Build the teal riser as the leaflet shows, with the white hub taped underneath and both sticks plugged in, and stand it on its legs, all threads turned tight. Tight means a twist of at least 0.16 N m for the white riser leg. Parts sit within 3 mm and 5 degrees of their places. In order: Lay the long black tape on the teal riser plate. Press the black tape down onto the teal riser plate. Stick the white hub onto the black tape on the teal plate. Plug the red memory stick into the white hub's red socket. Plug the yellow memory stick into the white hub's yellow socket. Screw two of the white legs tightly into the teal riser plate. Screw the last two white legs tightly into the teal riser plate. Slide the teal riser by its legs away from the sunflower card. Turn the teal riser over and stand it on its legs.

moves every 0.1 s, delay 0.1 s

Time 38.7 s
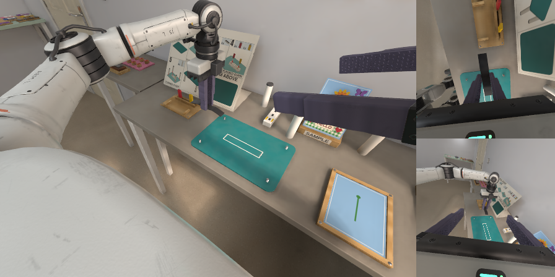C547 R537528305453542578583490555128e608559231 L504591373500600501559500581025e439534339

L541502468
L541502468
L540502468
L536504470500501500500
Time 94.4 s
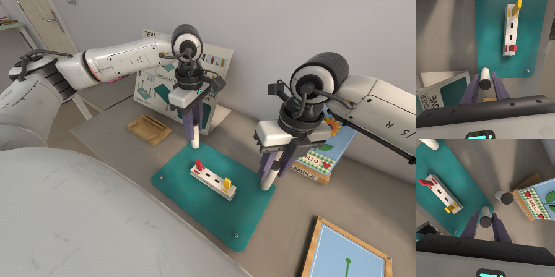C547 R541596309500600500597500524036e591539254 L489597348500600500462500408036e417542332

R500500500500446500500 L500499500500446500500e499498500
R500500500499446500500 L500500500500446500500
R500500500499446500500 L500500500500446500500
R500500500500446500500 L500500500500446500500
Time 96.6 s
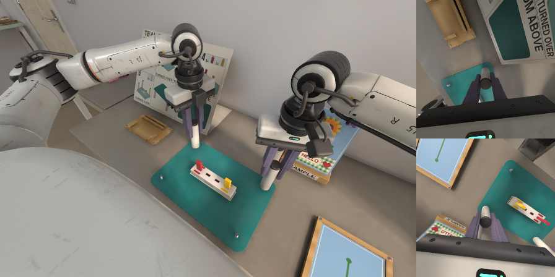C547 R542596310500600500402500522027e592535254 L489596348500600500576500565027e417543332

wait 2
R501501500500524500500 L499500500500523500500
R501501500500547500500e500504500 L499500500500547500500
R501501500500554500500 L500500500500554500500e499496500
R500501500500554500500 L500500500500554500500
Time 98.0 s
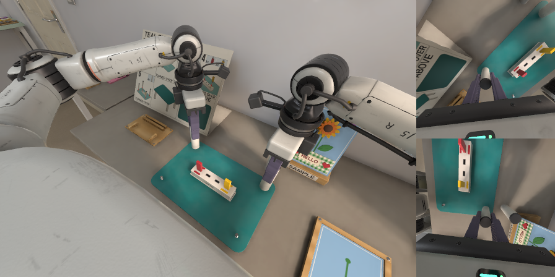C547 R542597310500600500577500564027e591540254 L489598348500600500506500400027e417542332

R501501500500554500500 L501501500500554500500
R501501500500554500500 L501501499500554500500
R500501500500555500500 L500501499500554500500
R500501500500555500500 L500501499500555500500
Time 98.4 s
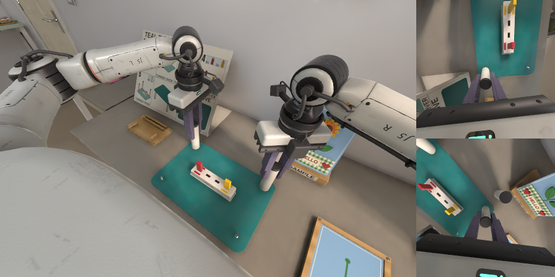C547 R542597309500600500599500486027e591541254 L489598348500600500430500428027e417542332

R501501500500554500500 L500501499500555500500
R501501500500554500500 L500501499500554500500
R501501500500555500500 L500501499500554500500
R501501500500555500500 L500501499500554500500
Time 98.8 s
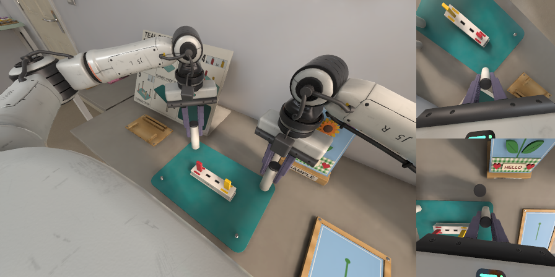C547 R542597309500600500565500424027e591542254 L489598348500600500400500493027e417542332

R501501500500554500500 L500501499500555500500
R501501500500554500500 L500501499500555500500
R501501500500555500500 L500501499500554500500
R501501500500551500510 L499501499500550500510
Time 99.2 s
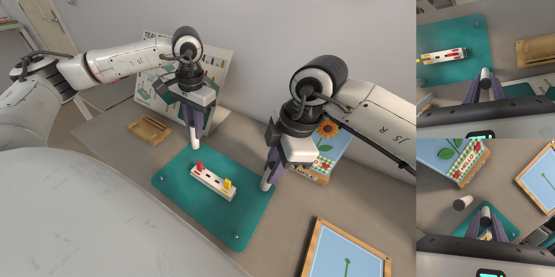C547 R542597310500600500476500403027e590544254 L489598348500600500435500576027e417543332

R501501500500531500509 L499501499500531500509
L499501499500511500500
R500500500500501500500
R499499500500500500500 L500500500
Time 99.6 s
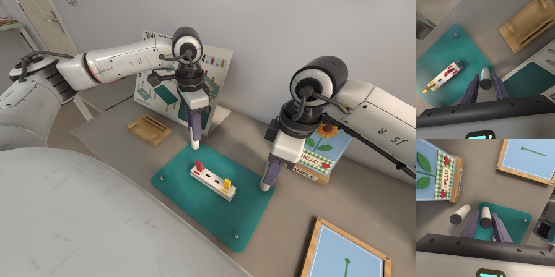C547 R542597309500600500451500413036e590544254 L489598348500600500459500591036e417543332

hold
hold
hold
R500500500500477500500 L500500500500477500500e501496501
R500500500500454500500 L500500500500454500500
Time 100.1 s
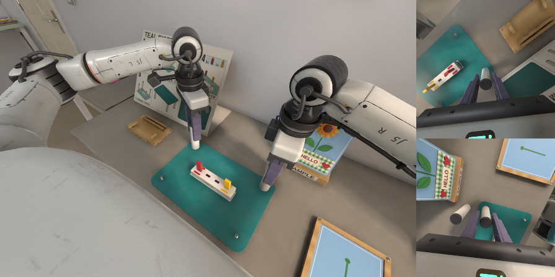C547 R542597309500600500464500407036e590544254 L489598348500600500446500584036e417541332

R500500500500446500500 L500499500500446500500
R500500500500446500500 L500499500500446500500
R500501500500446500500 L500500500500446500500
R500500500500446500500 L500501500500446500500
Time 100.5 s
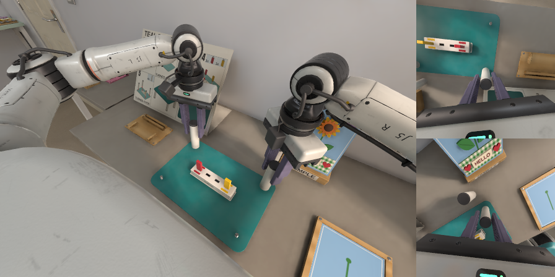C547 R542596310500600500544500410036e591541254 L489597348500600500402500518036e417541332

R500500500500446500500 L500501500500446500500
R500500500500445500500 L500500500500446499500
R500500500500445500500 L500500500500446499500
R500500500500446500500 L500500500500446500500e499497500
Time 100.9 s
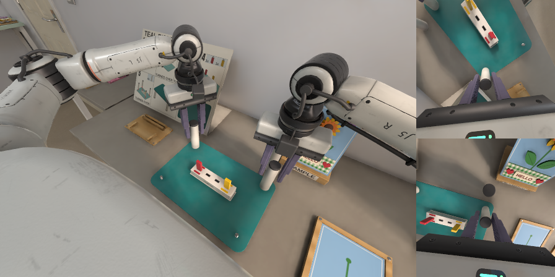C547 R542596309500600500596500473036e591539254 L489597348500600500420500439036e417542332

R500500500500446500500 L500500500500446500500
R500500500500446500500 L500500500500445500500
R500500500500446500500 L500500500500445500500
R500500500500446500500 L500500500500446500500
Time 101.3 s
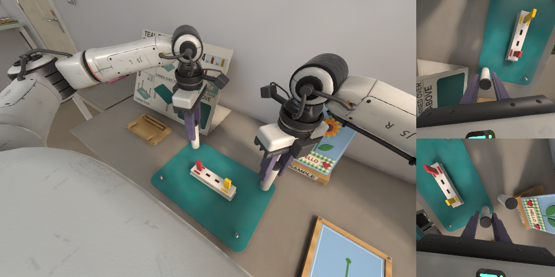C547 R542597309500600500590499543036e591538254 L489597348500600500482500402036e417542332

R501500500499446500500 L500500500500446499500
R500500500499446500500 L500500500500446499500
R500500500500446500500 L500500500500446500500
R500500500500446500500 L500500500500446500500e502497501
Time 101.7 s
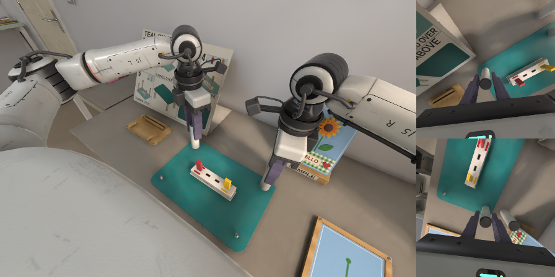C547 R542597309500600500519500598036e592537254 L489597348500600500568500427036e417543332

R500500500500445500500 L500500500500446500500
R500500500500445500500 L500500500500446500500
R500500500500446500500 L500500500500446500500
R500500500499446500500 L500500500500446500500
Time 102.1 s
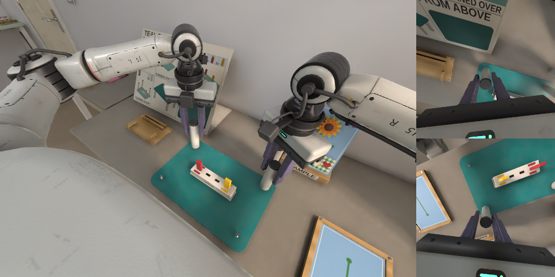C547 R542596309500600500440500580036e592536254 L489597348500600500600500501036e417542332

R500500500499446500500 L500500500500446500500
R500500500500450500500 L500500500500450500500
R500500500500469500500 L500500500500469500500
R500500500500489500500 L500500500500489500500
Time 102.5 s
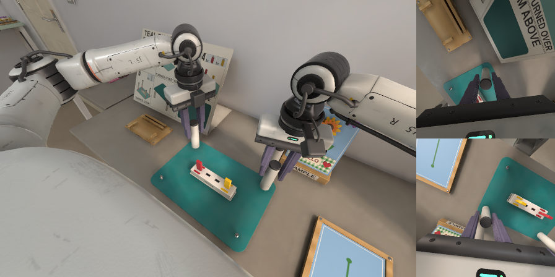C547 R542596310500600500403500524036e592535254 L489597348500600500577500564036e417543332

hold
R500500500500501500488 L500500500500501500488
hold
R500500500500500500500
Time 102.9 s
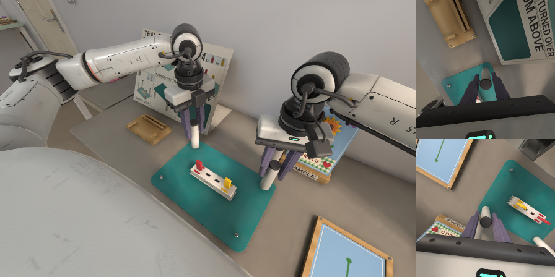C547 R542596310500600500403500523036e592535254 L489597348500600500576500564036e417543332

hold
hold
R500500500500500500495
hold
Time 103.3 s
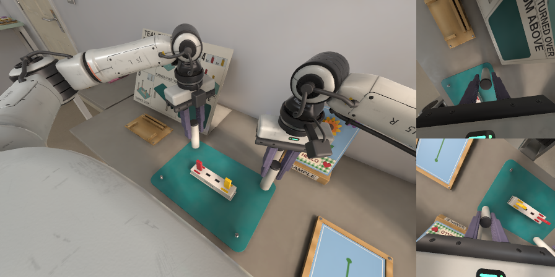C547 R542596310500600500403500523027e592535254 L489597348500600500577500564035e417543332

hold
L500500499500500500495
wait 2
R500500500500523500500 L500500499500523500500
R500500500500546500500 L500500499500546500500
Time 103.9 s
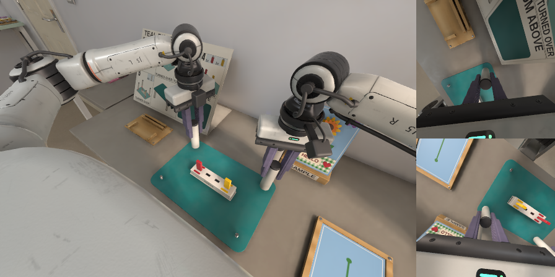C547 R542596309500600500404500527027e592535254 L489597348500600500580500561027e417543332

R500500500500554500500e500505500 L500500499500553500500e500497500
R500500500500554500500 L500500499500554500500
R500500500500554500500 L500500499500555500500
R500500500500554500500 L500500500500555500500
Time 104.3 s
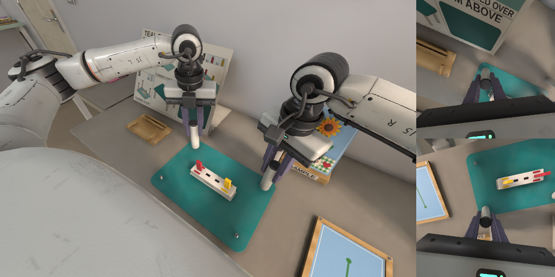C547 R542596309500600500454500589027e591537254 L489597348500600500599500485027e417542332

R500500500500554500500 L500500500500555500500
R500500500500555500500 L500500500500555500500
R500500500500555500500 L500500500500554500500
R500500500500554500500 L500500500500554500500e499497500
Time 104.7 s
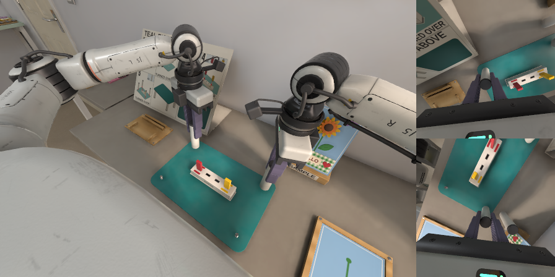C547 R542596310500600500545500589027e591537254 L489597348500600500545500411027e417542332

R500500500500554500500 L500500500500554500500
R500500500500554500500 L500500500500554500500
R500500500500554500500 L500500500500555500500
R500500500500554500500e499507500 L500500500500555500500
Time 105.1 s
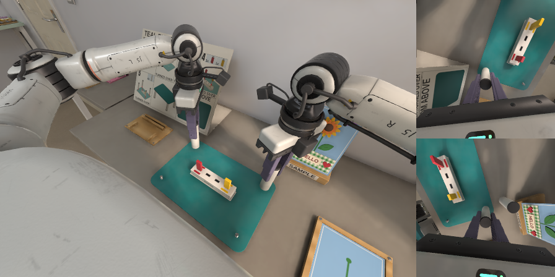C547 R542596309500600500596500528027e591538254 L489597348500600500464500407027e417542332

R500500500500555500500 L500500500500554500500
R501500500500555500500 L500500500500554500500
R501500500500554500500 L500500500500554500500
R501500500500554500500 L500500500500554500500
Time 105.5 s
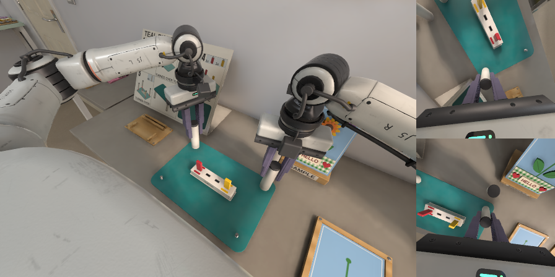C547 R542597309500600500585500447027e591541254 L489597348500600500407500463027e417542332

R501500500500554500500 L500500500500554500500
R501500500500554500500 L500500500500554500500e499497500
R501500500500555500500 L500500500500555500500
R501500500500555500500 L500500500500555500500
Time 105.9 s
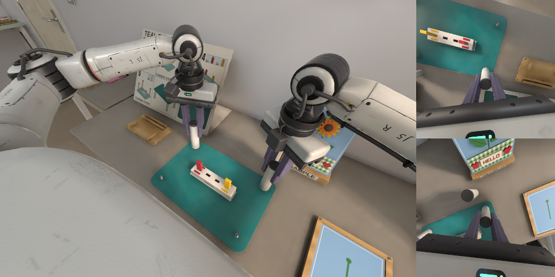C547 R542597309500600500518500402027e591542254 L489597348500600500410500544027e417541332

R501500500500554500500 L500500500500554500500
R501500500500550500510 L500500499500550500510
R501500500500531500509 L500500499500531500509
R501500500500511500500 L500500500500511500500
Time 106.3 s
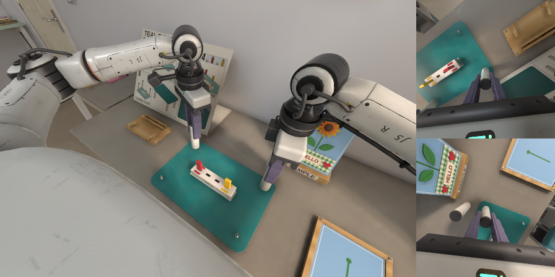C547 R542597309500600500452500412031e591543254 L489597348500600500458500591031e417541332

L500500500
hold
hold
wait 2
R499500500500477500500 L500500500500477500500
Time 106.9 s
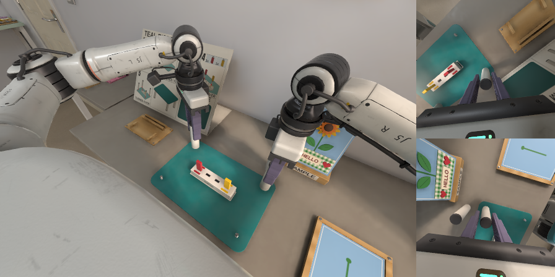C547 R542597310500600500451500413036e591543254 L489597348500600500459500591036e417541332

R499500500500454500500 L500500500500454500500
R500500500500446500500 L500500500500446500500e499498500
R501500500500445500500 L500500500500446500500
R500500500500446500500 L500500500500446500500
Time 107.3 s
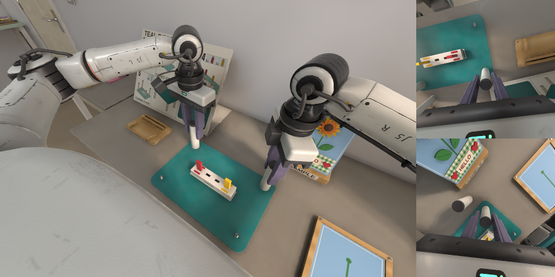C547 R542597310500600500515500401036e591541254 L489597348500600500412500547036e417541332

R500500500500446500500 L500500500500446499500
R500500500500446500500 L500500500500445499500
R500500500500446500500 L500500500500445500500
R500500500500446500500 L500500500500446500500
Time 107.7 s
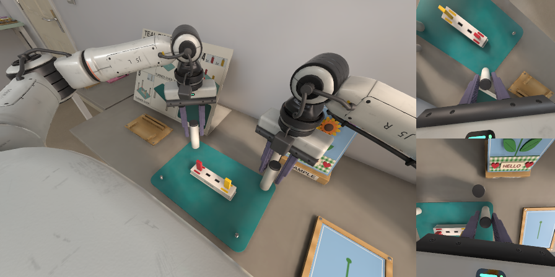C547 R542596310500600500583500444036e591540254 L489597348500600500406500466036e417542332

R500500500500445500500 L500500500500446500500e500499500
R500500500500445500500 L500500500500446500500
R500500500500446500500 L501500500500446500500
R500500500500446500500 L500500500500446500500
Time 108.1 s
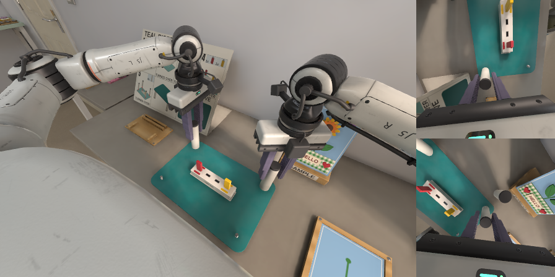C547 R542597309500600500597500524036e591538254 L489598348500600500461500408036e417542332

R500500500500446500500 L500500500500446499500
R500500500500446500500e500502500 L500500500500446499500e497498499
R500500500500446500500 L500500500500446500500
R500500500499446500500 L500500500500446500500
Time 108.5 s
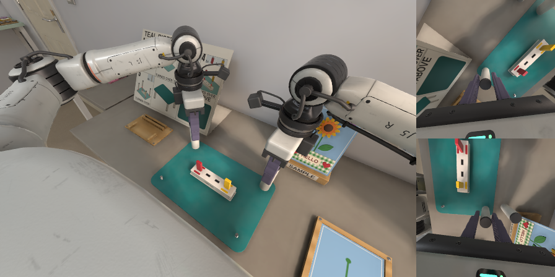C547 R542597310501600500556499583036e591538254 L489598348500600500532500405036e417542332

R501500500499446500500 L500500500500446500500
R500500500500445500500 L500500500500446500500
R500500500500445500500 L500500500500446500500
R500500500500446500500 L500500500500446500500
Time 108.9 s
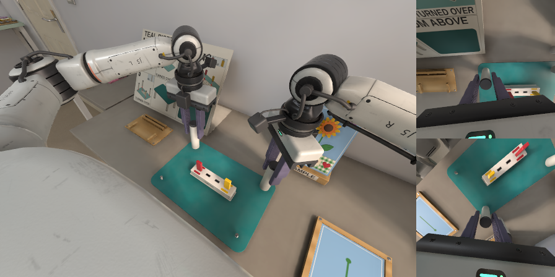C547 R542597309500600500466500594036e592537254 L489597348500600500595500470036e417543332

R500500500500446500500 L500500500500445500500e499498500
R500500500500446500500 L500500500500445500500
R500500500499450500500 L500500500500450500500
R500500500499469500500 L500500500500469500500
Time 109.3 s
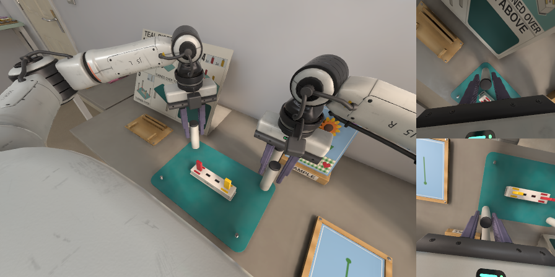C547 R542597309500600501412500548036e592536254 L489597348500600500591500542036e417542332

R500500500500489500500
hold
R500500500500500500488 L500500499500500500488
hold
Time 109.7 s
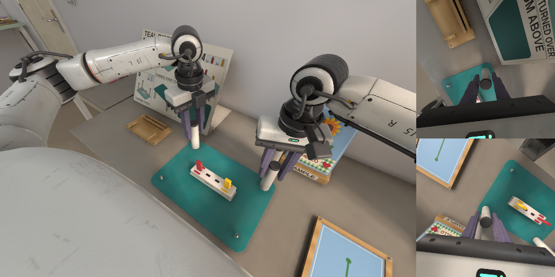C547 R542597310500600500402500522036e592536254 L489597348500600500576500565036e417543332

hold
hold
L500500500500500500495
R501500500500500500495
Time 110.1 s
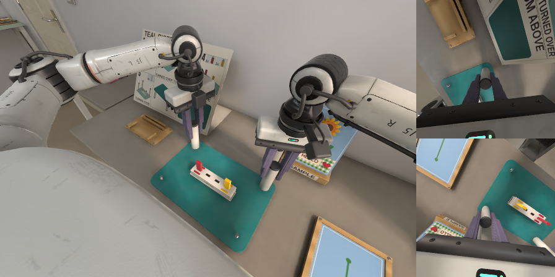C547 R542597310500600500402500521027e592536254 L489597348500600500576500565027e417543332

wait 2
R500500500500522500500 L500500500500522500500
R500500500500543500500 L500500500500543500500
R500500500500550500500 L500500500500549500500
R500500500500550500500 L500500500500550500500
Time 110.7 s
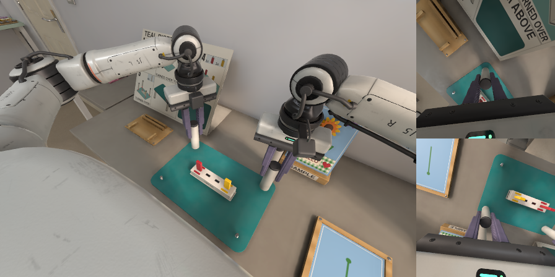C547 R542597310500600500420500559027e592536254 L489597348500600500596500528027e417543332

R500500500500550500500 L500500501500550500500
R500500500500550500500e500504500 L500500501500550500500
R500500500500550500500 L500500500500550500500e499497500
R500500500500550500500 L500500500500550500500
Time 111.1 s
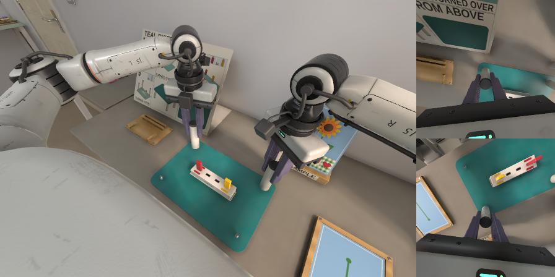C547 R542596310500600500484500599027e592536254 L489596348500600500589500454027e417542332

R500500500500550500500e499505500 L500500500500550500500
R500500500500550500500 L501500500500550500500
R500500500500550500500 L501500500500550500500
R500500500500550500500 L501501500500550500500
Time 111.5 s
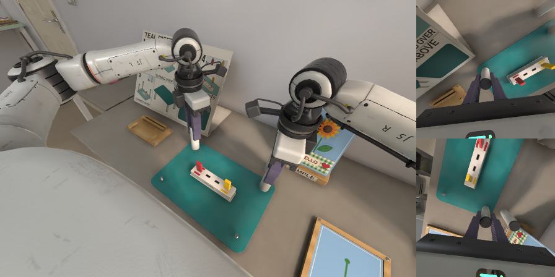C547 R542598310500600500557500582027e591540254 L489599348500600500532500405027e417543332

R500500500500550500500 L501501500500550500500
R500500500500551500500 L501501500500550500500
R500500500500551500500 L501501500500551500500
R501500500500550500500 L501501500500551500500
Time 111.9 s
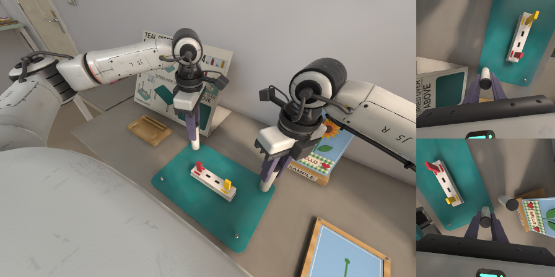C547 R542598309500600500596500528027e591541254 L489599348500600500466500406027e417543332

R501500500500550500500 L501501500500550500500
R501500500500550500500 L501501500500550500500
R501500500500550500500 L500501499500550500500
R501500500500550500500 L500501499500550500500
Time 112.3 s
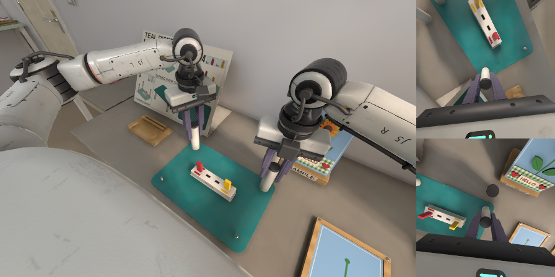C547 R542598309500600500589500454027e591542254 L489599348500600500410500457027e417543332

R501500500500550500500 L500501499500550500500
R501500500500550500500 L500501499500550500500
R501500500500551500500 L500501499500550500500
R501500500500551500500 L500501499500550500500
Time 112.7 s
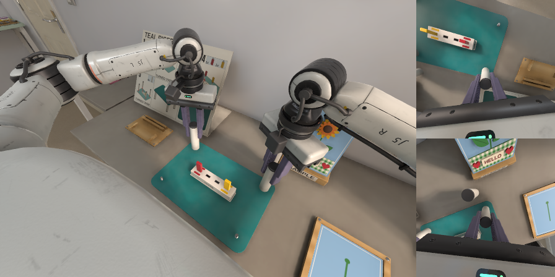C547 R542598309500600500523500403027e591544254 L489599348500600500408500540027e417543332

R501500500500550500500 L500501499500550500500
R501500500500546500510 L500501499500547500510
R501500500500529500509 L500501499500529500509
R501500500500510500500 L500501500500510500500
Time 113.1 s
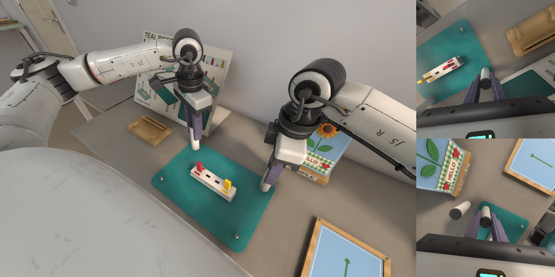C547 R542598310500600500454500411027e590545254 L489599348500600500456500590027e417543332

hold
hold
hold
hold
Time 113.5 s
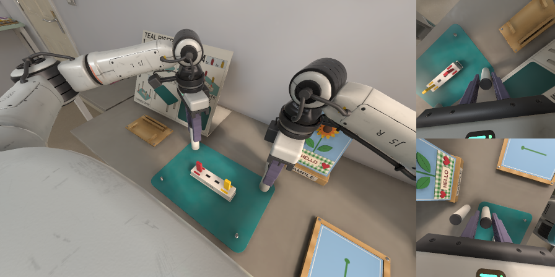C547 R542598310500600500451500413036e590545254 L489599348500600500459500591036e417543332

L500499500
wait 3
R500500500500478500500 L500500500500477500500
R500500500500455500500 L500500500500455500500
R500500500500448500500 L500500500500448500500
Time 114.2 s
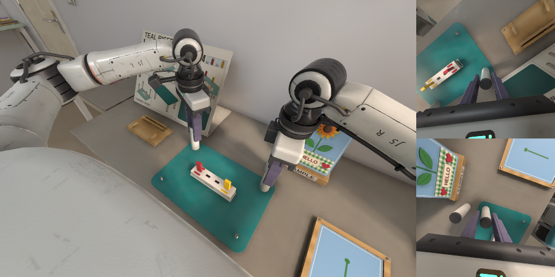C547 R542598310500600500473500404036e591544254 L489599348500600500439500579036e417543332

R500500500500447500500 L500500500500447500500
R500500500500447500500 L500500500500447500500
R500500500500447500500 L500500500500447500500
R500500500500447500500 L500500500500447499500
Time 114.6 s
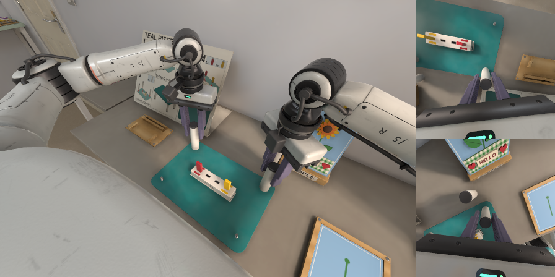C547 R542598310500600500551500414036e591542254 L489599348500600500401500510036e418544332

R500500500500447500500 L500500500500447499500
R500500500500447500500 L500500500500447500500e499498500
R500500500500447500500 L500501499500447500500
R500500500500447500500 L500500500500447500500
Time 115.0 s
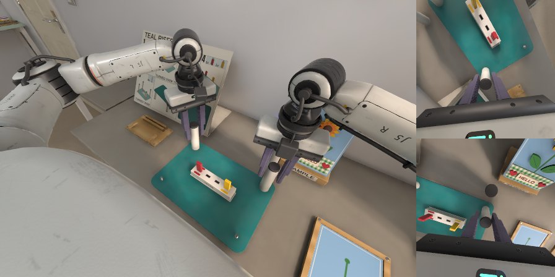C547 R542598310500600500595500468036e591540254 L489599348500600500418500443036e417544331

R500500500500447500500 L500500500500447500500
R500500500500447500500 L500500500500447500500
R500500500500447500500 L500500500500447500500
R500500500500447500500 L500500500500447500500
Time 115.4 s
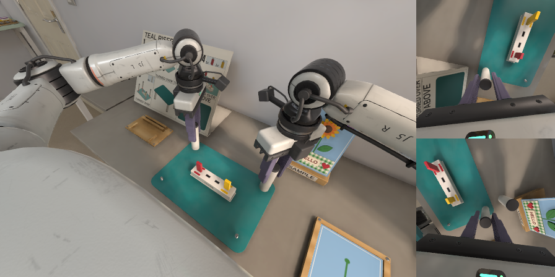C547 R542598310500600500583500556036e591539254 L489599348500600500496500400036e418545332

R500500500500447500500 L500500500500448499500
R500500500499447500500 L500500500500447499500
R500500500499447500500 L500500500500447500500e499498500
R500500500500447500500 L500500500500447500500
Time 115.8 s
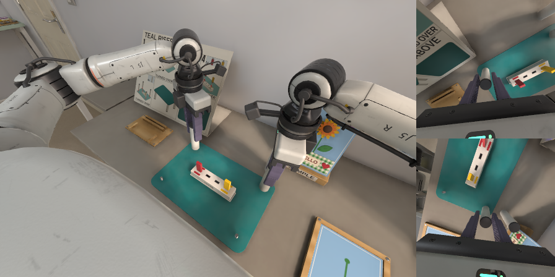C547 R542598310500600500526500597036e591538254 L489599348500600500562500422036e417546331

R500500500500447500500 L500500500500447500500
R500500500500447500500 L500500500500447500500
R500500500500447500500 L500500500500447500500
R501500500500447500500 L500500500500447500500
